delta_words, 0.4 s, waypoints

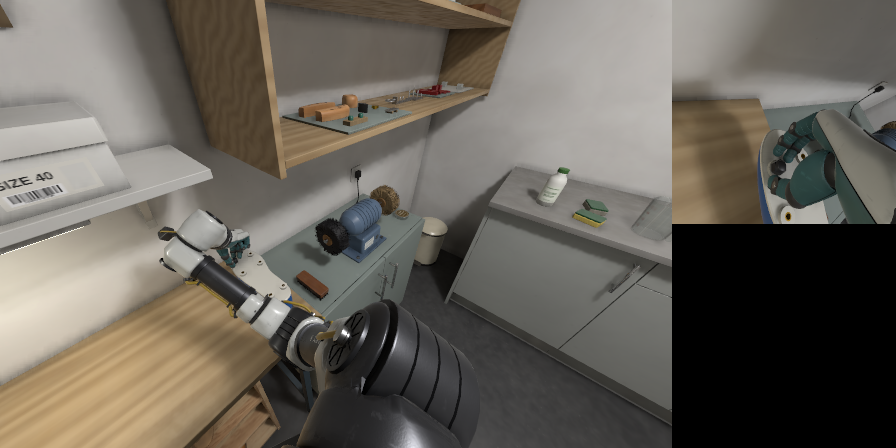R -304 512 509, 0 100 0, -2 0 100, 22, tips 15 28 125, 24 65 125, 6 65 125, -10 41 57, -22 41 53. Base. Camera 1535, 0 60 80, 100 -1 0

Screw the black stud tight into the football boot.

R right 1 ccw 50t500501500i500501500m500500500r500499506l500499505 B500500500
